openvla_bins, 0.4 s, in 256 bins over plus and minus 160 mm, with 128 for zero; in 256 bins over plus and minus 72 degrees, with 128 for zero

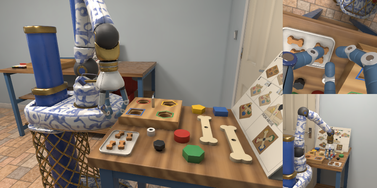R -99 65 624, 2 95 31, 49 -28 83, 23, tips 0 -19 146, 17 10 146, -17 10 146. Base. Camera 336, -2 -95 -31

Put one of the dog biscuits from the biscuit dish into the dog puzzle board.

128 128 128 128 128 128 41 128 128 128 128 128 128 128 128 128 136 120 129
